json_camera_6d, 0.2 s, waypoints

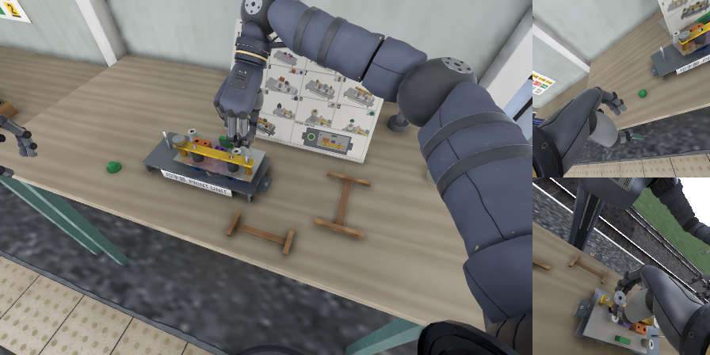R -38 -86 537, 1 63 77, -43 70 -57, 22, tips 15 27 124, 24 64 125, 6 65 125, -10 42 56, -22 41 51. L -478 -32 493, 1 64 77, -11 77 -63, 37, tips 15 -21 124, 24 -73 125, 6 -73 125, -10 -41 66, -21 -39 60. Base. Head -14 50. Camera 1377, -1 -63 -77
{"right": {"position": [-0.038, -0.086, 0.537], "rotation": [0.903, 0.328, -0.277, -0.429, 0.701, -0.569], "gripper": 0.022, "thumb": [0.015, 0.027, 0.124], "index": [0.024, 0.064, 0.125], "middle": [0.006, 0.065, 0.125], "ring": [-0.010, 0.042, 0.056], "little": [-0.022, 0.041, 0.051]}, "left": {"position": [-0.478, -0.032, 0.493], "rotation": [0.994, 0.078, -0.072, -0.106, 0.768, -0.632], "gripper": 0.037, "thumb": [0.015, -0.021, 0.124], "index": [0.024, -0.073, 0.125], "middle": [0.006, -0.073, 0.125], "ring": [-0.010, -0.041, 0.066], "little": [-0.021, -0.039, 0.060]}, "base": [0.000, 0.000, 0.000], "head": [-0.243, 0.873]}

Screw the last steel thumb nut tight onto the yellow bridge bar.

{"right": {"position": [-0.041, -0.063, 0.553], "rotation": [0.899, 0.332, -0.284, -0.437, 0.700, -0.565], "gripper": 0.008, "thumb": [0.017, 0.043, 0.119], "index": [0.023, 0.056, 0.122], "middle": [0.005, 0.057, 0.122], "ring": [-0.010, 0.042, 0.056], "little": [-0.021, 0.040, 0.052]}, "left": {"position": [-0.478, -0.032, 0.494], "rotation": [0.994, 0.080, -0.074, -0.109, 0.770, -0.629], "gripper": 0.037, "thumb": [0.017, -0.021, 0.124], "index": [0.024, -0.073, 0.126], "middle": [0.006, -0.073, 0.126], "ring": [-0.010, -0.041, 0.066], "little": [-0.021, -0.039, 0.060]}, "base": [0.000, 0.000, 0.000], "head": [-0.240, 0.873]}
